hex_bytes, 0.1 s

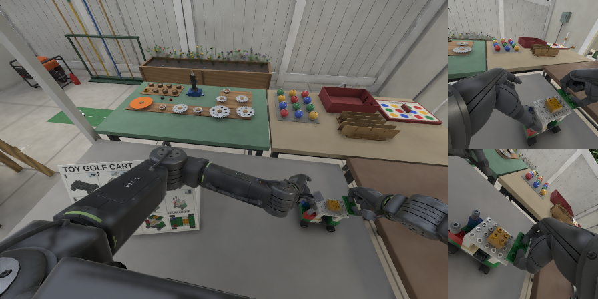R 424 521 216, 0 100 0, 16 0 99, 7, tips 14 25 90, 15 51 92, 6 36 57, -8 34 51, -18 34 46. L 285 482 243, 73 67 -13, -18 0 -98, 61, tips 12 11 103, 13 -89 104, 5 -36 63, -8 -34 55, -18 -33 50. Base. Head 10 48. Camera 1432, 0 75 67, 100 0 0

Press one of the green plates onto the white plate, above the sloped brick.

800800800800800800F368008008008008008008008008008008008008008008007288058BA80C80C7E4405800800800800800800800800800800800800800800800800800800800800
